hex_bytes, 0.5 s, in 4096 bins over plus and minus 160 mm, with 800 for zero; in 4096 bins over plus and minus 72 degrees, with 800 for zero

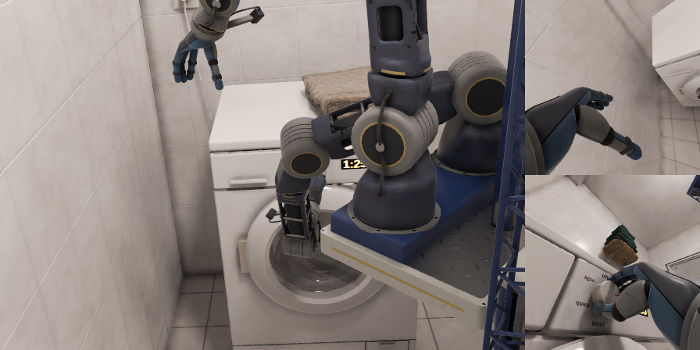R 71 737 1471, 3 0 100, 42 -91 -1, 38, tips 12 14 105, 18 64 105, 3 65 105, -10 60 102. L -145 376 1177, 0 100 0, 69 0 -73, 81, tips 13 10 103, 18 -89 104, 3 -89 105, -11 -90 102. Camera 1500, -3 45 89, 100 7 0

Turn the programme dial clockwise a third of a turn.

8028107F77FE80DB9EB73800800800800800800800800800800800800801800800800800800000800800800800800800800800800800800800
